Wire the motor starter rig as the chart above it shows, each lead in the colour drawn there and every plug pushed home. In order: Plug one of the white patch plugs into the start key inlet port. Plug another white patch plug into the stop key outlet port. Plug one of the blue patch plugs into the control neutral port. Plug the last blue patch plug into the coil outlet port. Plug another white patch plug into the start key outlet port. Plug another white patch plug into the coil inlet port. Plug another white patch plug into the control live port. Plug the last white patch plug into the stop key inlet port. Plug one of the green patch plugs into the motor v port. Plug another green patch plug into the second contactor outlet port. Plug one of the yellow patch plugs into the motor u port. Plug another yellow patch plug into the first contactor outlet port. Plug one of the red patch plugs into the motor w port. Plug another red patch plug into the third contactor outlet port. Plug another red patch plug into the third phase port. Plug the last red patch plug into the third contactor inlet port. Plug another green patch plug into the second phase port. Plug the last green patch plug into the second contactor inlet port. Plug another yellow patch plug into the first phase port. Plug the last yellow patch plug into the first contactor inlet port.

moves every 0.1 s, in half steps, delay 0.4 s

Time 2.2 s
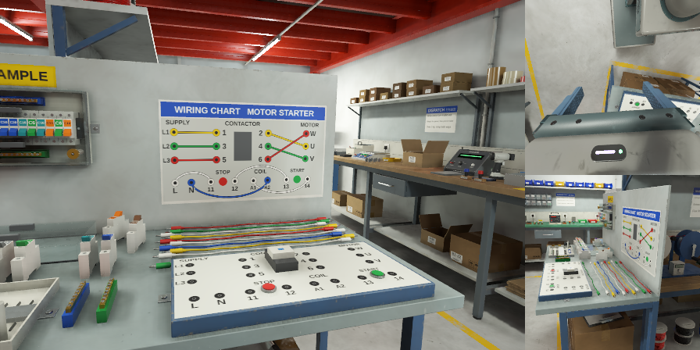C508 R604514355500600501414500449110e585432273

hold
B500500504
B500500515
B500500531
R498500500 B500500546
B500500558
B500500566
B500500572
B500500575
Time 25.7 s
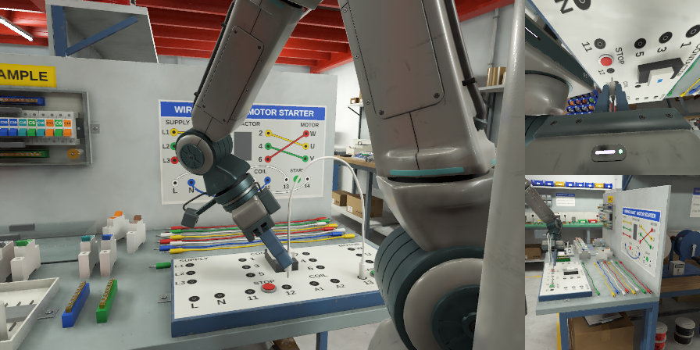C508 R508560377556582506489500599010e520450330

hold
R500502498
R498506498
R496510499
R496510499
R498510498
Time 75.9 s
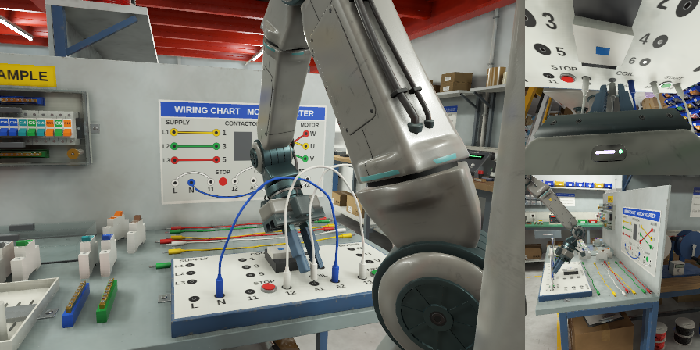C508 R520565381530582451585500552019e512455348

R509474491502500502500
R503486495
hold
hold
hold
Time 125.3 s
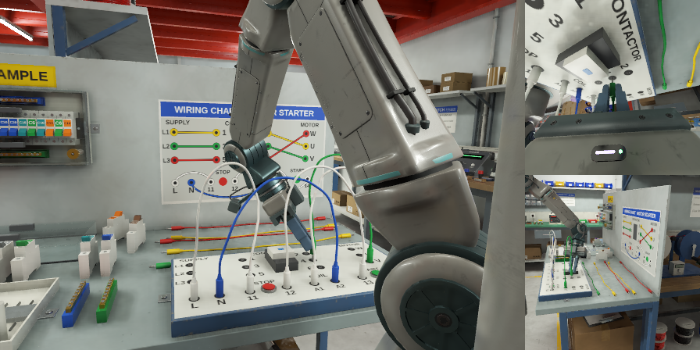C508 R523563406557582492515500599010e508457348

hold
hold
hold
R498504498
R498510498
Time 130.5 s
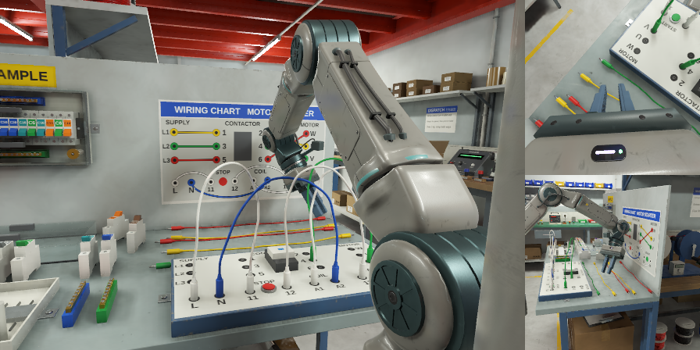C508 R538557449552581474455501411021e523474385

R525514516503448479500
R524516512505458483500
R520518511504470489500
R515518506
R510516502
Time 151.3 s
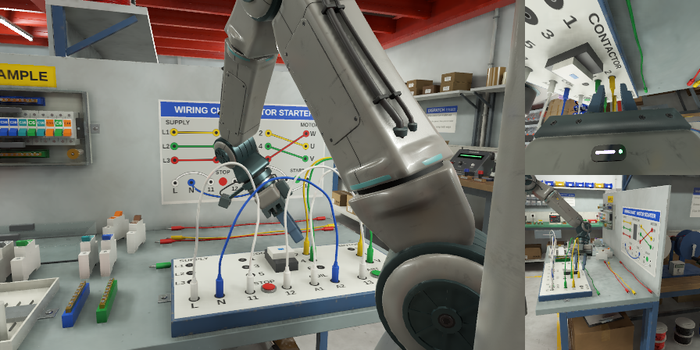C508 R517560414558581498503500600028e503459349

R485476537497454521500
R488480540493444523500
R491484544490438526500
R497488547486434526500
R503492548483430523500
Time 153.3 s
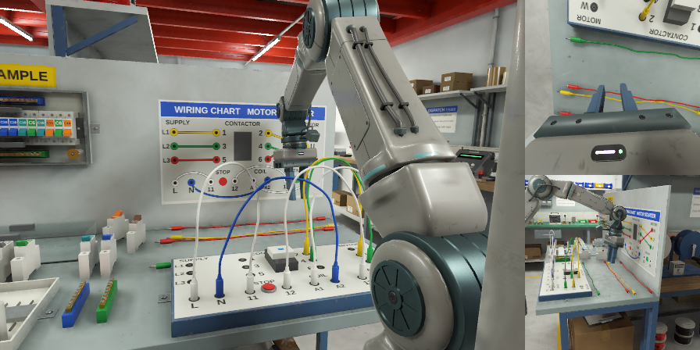C508 R523549454511598486418501443028e526467379

R531518558497418466500
R528518560501422465500
R526518561505424465500
R523518559511428468500
R521518555514434472500
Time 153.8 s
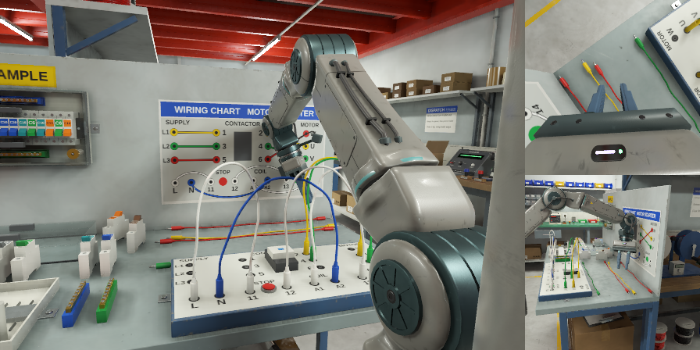C508 R533554469544590493483501401028e522478390

R518518552516442475500
R516520548517448477500e472500488
R514522540516458483500e471506494
R513522530513468490500e476510500
R511522521507482495500
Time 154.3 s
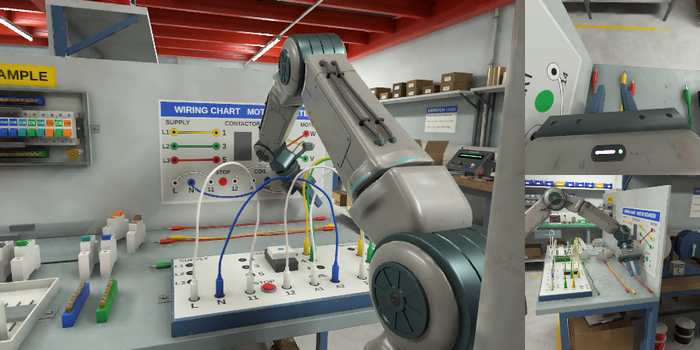C508 R540558485562571533547500412028e518478388

R508520511
hold
R502502502
hold
hold
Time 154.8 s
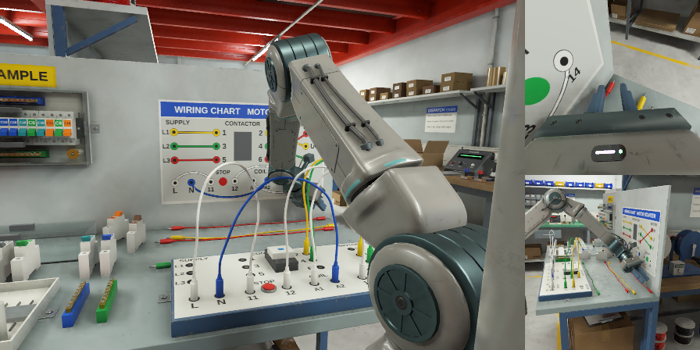C508 R544564495555557561574500433028e512480388

R507510505498496500500
R514520512498494500500
R517530516
R512534514500498500500
R507530509500498500500
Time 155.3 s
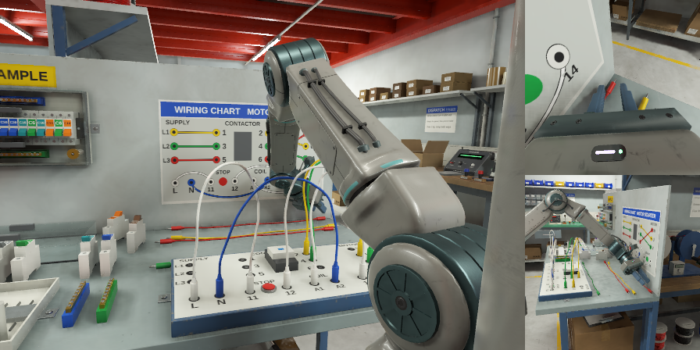C508 R544565496555557561574500433028e511481388

R507528509
R505528509
R505528507
R507528507
hold
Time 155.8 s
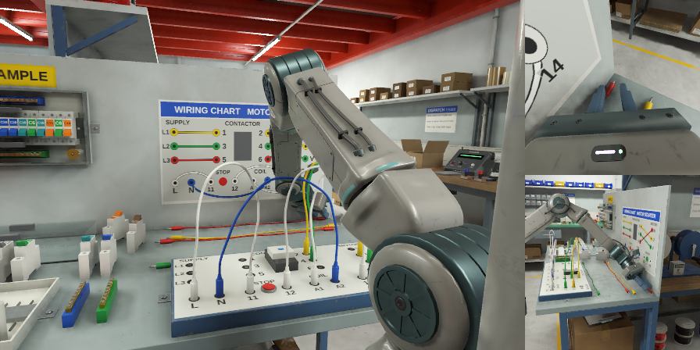C508 R547571498553557563576500435027e511485392

hold
R505514505
R503502504496502499500
R505508505496504501500
R507516509496504501500
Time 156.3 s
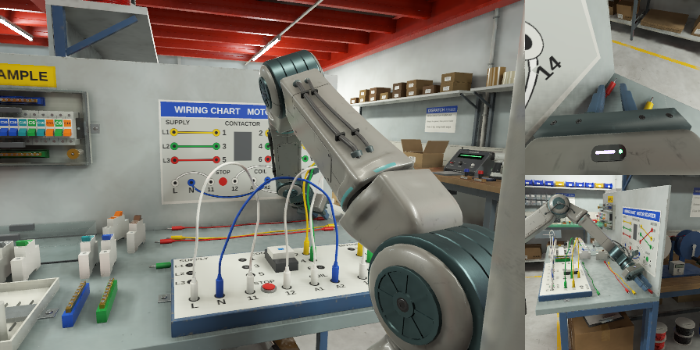C508 R547571498553556564577502436027e510486392

R509522509496504501500
R509526509
hold
R507526509
hold
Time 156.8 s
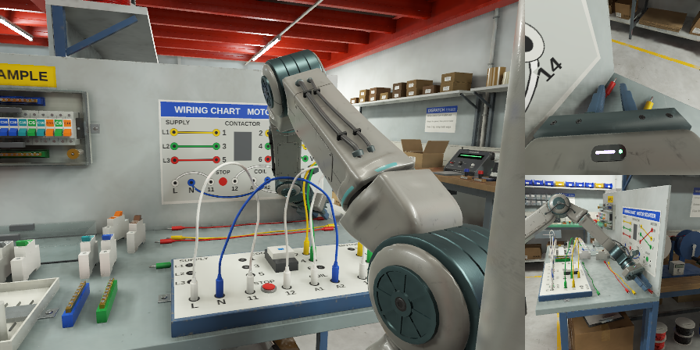C508 R547571498553557562576501435027e511486392

hold
R505514505496500499500
R503502504
R505508505
R509516509
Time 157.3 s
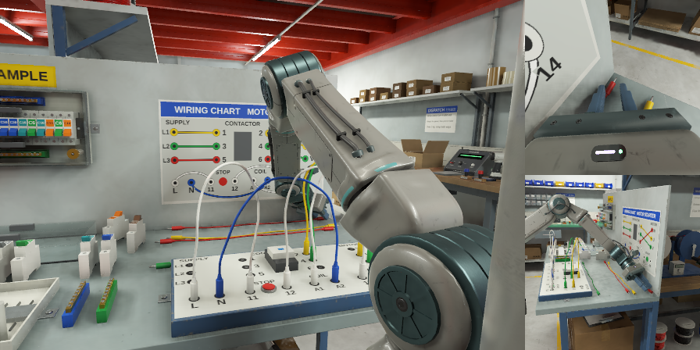C508 R547571498554557563575501434027e511486392

R509522509498502500500
R509526509
hold
hold
R500508500498500498500
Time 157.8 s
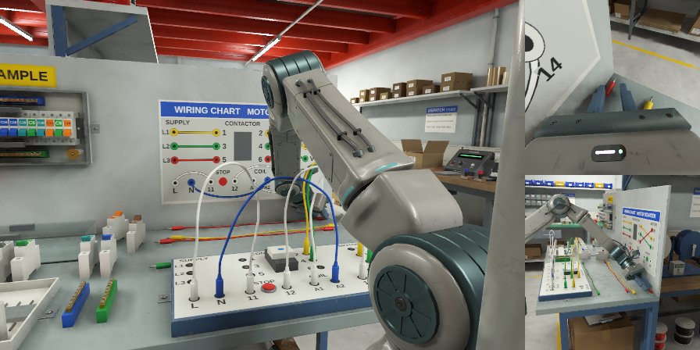C508 R547571498554557562576500434027e511486392

R490492489499502496500
R465488483505506491500
R444488480510508488500
R437500484510508488500
R445506486509508491500
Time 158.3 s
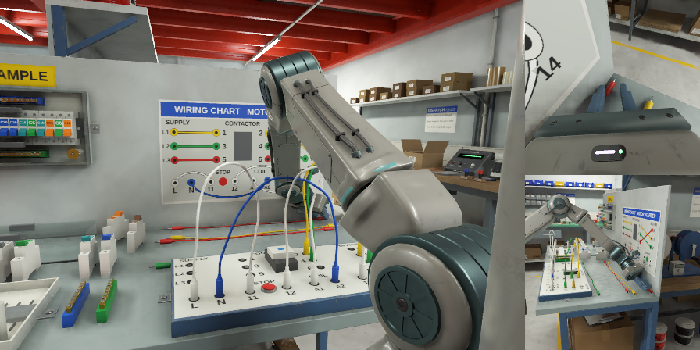C508 R547571498554556563575501434027e510486392

R468506491505506495500
hold
hold
R504500501
R498500500
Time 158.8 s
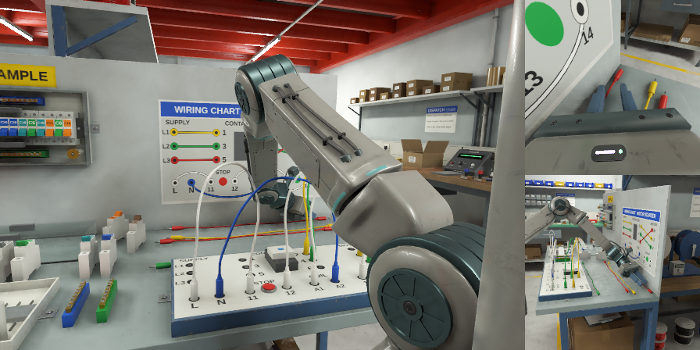C508 R535570494562547563571500430028e499489388

R477500495
R454502491
R452506491
R469510495
R486514498
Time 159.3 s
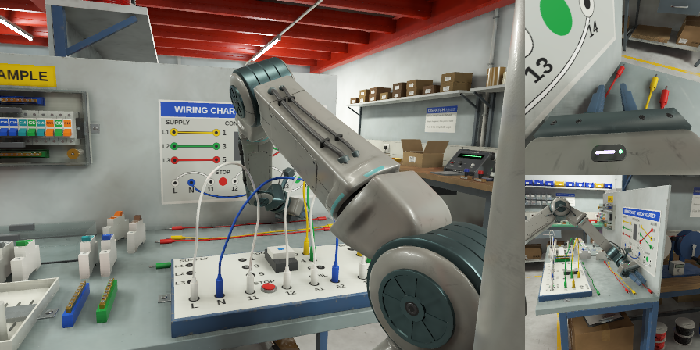C508 R533570493563546563571500429028e498490388

R494514499
R498512500
R502508500
R507508495498502500500
R517508489
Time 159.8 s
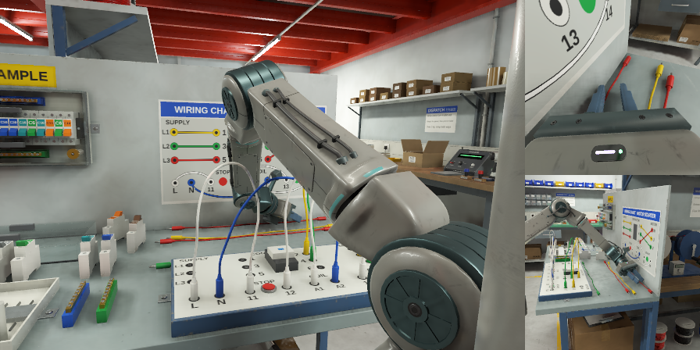C508 R524572492563546563570500429028e494491387

R528506484496504503500
R539506480494506503500
R543506479493508505500
R541506479493508505500
R535506480495508505500
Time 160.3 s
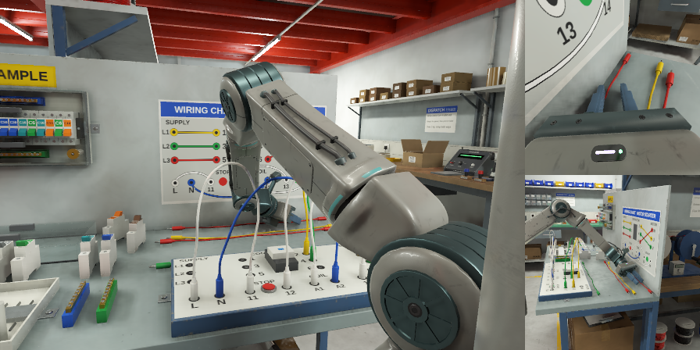C508 R525573491563546563570501429028e494491386

R530504483494506503500
R524494496494504503500
R522482509493502505500
R528468522493502507500
R532464523495500507500
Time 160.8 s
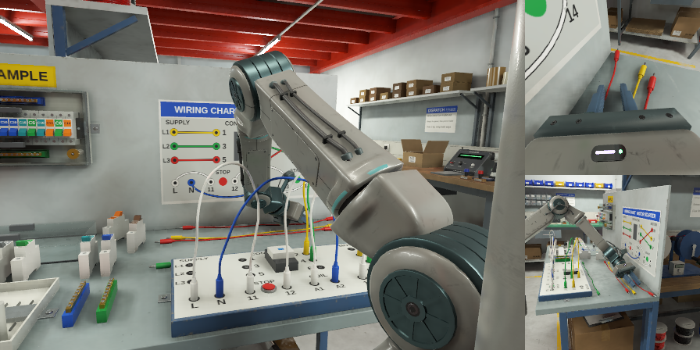C508 R534573486565550557566501425028e498487386

R529472520497500505500
R518484511
R509494507498500502500
hold
hold
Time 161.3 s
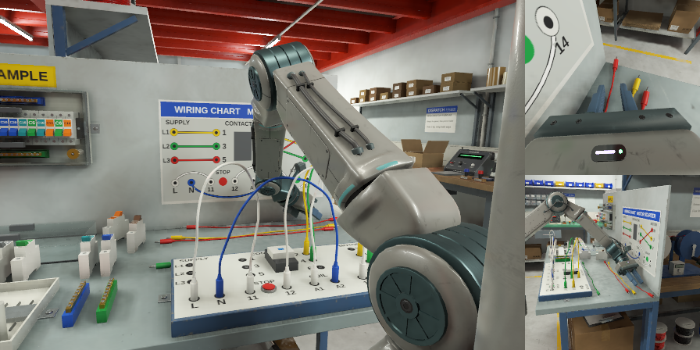C508 R541568489563556553565500424028e506483387

hold
hold
hold
R514496502497502505500
R531494507493504509500
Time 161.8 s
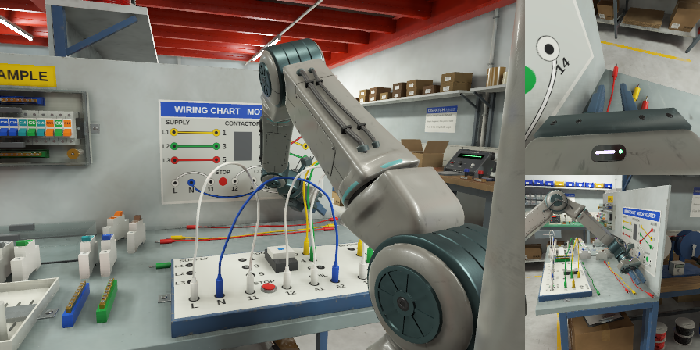C508 R543566490562558553565500424028e510482388

R545502519495500507500
R549516531498494502500
R544530536503488495500
R540534534507486493500
R523534521507488493500
